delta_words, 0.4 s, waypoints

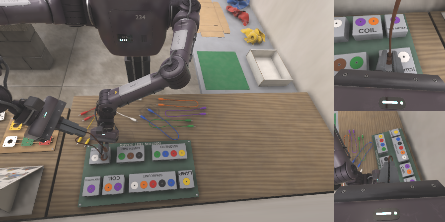R -214 499 200, 71 70 -7, -9 0 -100, 2. L -218 792 209, -9 64 -76, -99 0 12, 12. Base. Camera 1722, 8 87 49, 100 -9 0

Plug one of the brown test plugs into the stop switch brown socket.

R away 1 close 2 L right 1 down 19 tipaway 1 close 12 B500500500
